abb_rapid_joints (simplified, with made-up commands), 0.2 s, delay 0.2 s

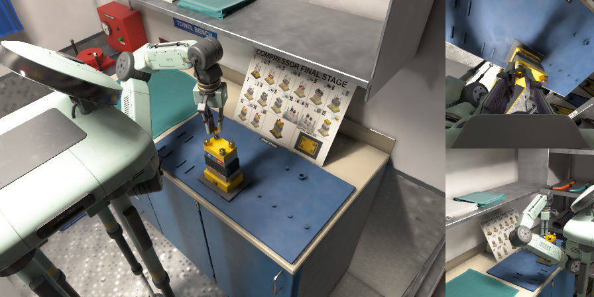R joints -54 119 42 119 -141 -109 -115, 461 -98 232, 0 0 -100, 47 -88 0, 18. Torso joints 617. Base. Camera -50 -705 912, 47 54 -70, 69 -72 -9
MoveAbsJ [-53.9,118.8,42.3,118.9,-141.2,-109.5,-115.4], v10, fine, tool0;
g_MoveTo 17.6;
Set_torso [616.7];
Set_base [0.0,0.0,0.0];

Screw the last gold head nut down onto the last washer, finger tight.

MoveAbsJ [-53.6,117.8,42.8,120.2,-140.6,-109.1,-116.2], v30, fine, tool0;
g_MoveTo 8.9;
Set_base [0.0,-0.1,0.0];
